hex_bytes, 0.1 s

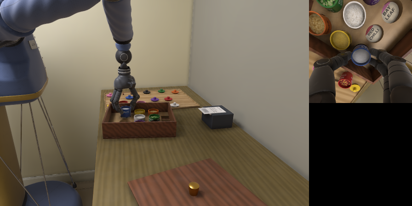R -144 409 1053, 0 100 0, -81 0 -59, 45, tips 0 -34 176, 15 33 178, -15 33 178. Base. Camera 475, 0 34 94, 100 -1 0

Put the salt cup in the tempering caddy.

8017F7843800800800CDA800800800800800800800800800800800800
